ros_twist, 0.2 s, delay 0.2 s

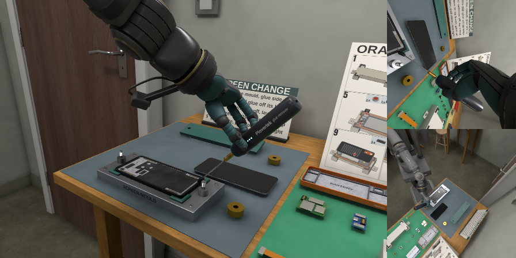R 539 8 128, 23 -56 -79, 92 38 0, 21, tips 12 22 104, 20 55 105, 5 55 105. Base. Camera 255 -271 286, 52 78 -34, 83 -55 2

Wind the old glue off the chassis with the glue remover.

twist: {linear: {x: 0.003, y: 0.003, z: 0.000}, angular: {x: 0.00, y: 0.00, z: 0.00}}
gripper: {position: 0.006}
thumb: {thumb_x: 0.000, thumb_y: 0.000, thumb_z: 0.000}
index: {index_x: 0.000, index_y: 0.000, index_z: 0.000}
middle: {middle_x: 0.000, middle_y: 0.000, middle_z: 0.000}
cmd_vel: {linear: {x: 0.000, y: 0.000}, angular: {z: 0.00}}
